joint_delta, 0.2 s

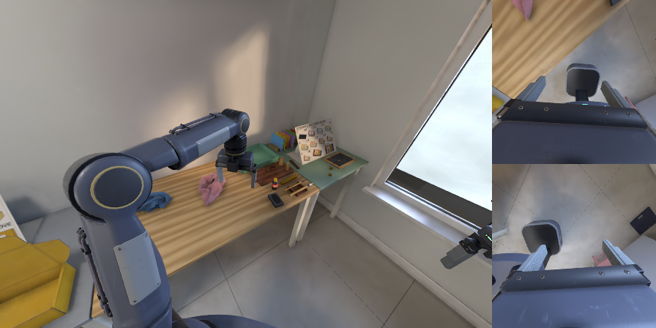R joints 25 1 -3 85 -18 84 -28, 343 -464 1121, 0 0 -100, 0 -100 0, 110. L joints -19 23 0 74 -19 89 20, 481 159 1137, 0 0 -100, 0 -100 0, 110. Torso joints 509. Base. Head 14 36. Camera 57 20 1539, 79 19 -59, 24 -97 0

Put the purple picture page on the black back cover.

B508475518
